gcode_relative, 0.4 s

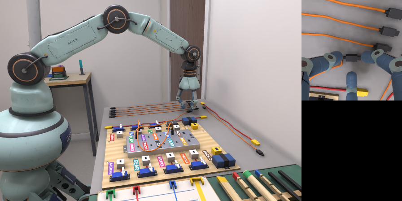R 627 37 31, 0 0 -100, 94 -33 0, 33, tips 0 -24 147, 22 12 147, -21 12 146. Base. Camera 302 -831 367, 15 94 -31, 98 -17 -4

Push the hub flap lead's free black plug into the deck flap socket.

G91 G1 X0.0 Y0.0 Z-14.2 A0.0 B0.1 C-0.9 S33.3
